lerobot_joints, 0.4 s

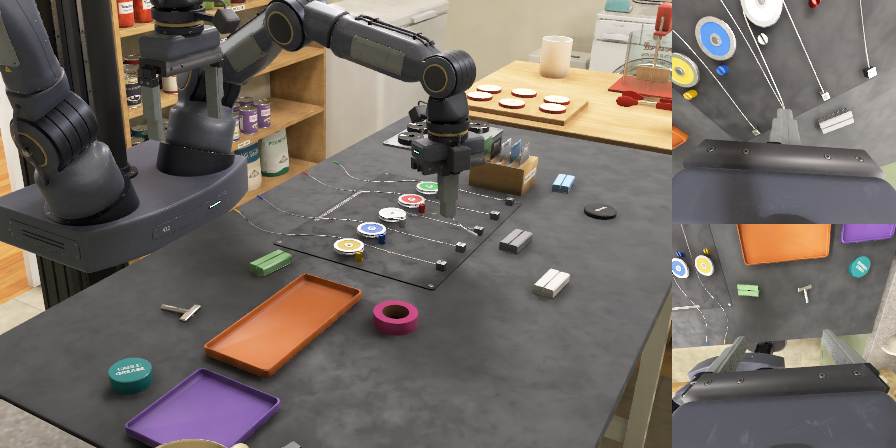R joints -2 7 9 87 -21 89 11, 409 -255 264, 0 0 -100, 0 -100 0, 110. L joints -26 68 -36 39 14 76 151, 668 73 69, 8 -2 -100, 59 81 3, 0. Torso joints 524. Base. Camera 1125 -1032 584, -47 78 -42, 85 52 1
{"right_j1.pos": -1.7, "right_j2.pos": 7.0, "right_j3.pos": 8.6, "right_j4.pos": 87.5, "right_j5.pos": -20.7, "right_j6.pos": 89.4, "right_j7.pos": 11.2, "right_grip.pos": 100, "left_j1.pos": -25.8, "left_j2.pos": 68.2, "left_j3.pos": -35.7, "left_j4.pos": 39.1, "left_j5.pos": 13.6, "left_j6.pos": 76.4, "left_j7.pos": 150.8, "left_grip.pos": 0, "t1.pos": 524.3, "forward.pos": 0.0, "left.pos": 0.0, "turn_left.pos": 0.0}

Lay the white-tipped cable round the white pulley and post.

{"right_j1.pos": -1.7, "right_j2.pos": 7.1, "right_j3.pos": 8.6, "right_j4.pos": 87.4, "right_j5.pos": -20.7, "right_j6.pos": 89.3, "right_j7.pos": 11.2, "right_grip.pos": 100, "left_j1.pos": -22.2, "left_j2.pos": 67.6, "left_j3.pos": -36.8, "left_j4.pos": 41.4, "left_j5.pos": 14.2, "left_j6.pos": 72.4, "left_j7.pos": 152.4, "left_grip.pos": 0, "t1.pos": 524.5, "forward.pos": 0.1, "left.pos": 0.1, "turn_left.pos": 0.0}
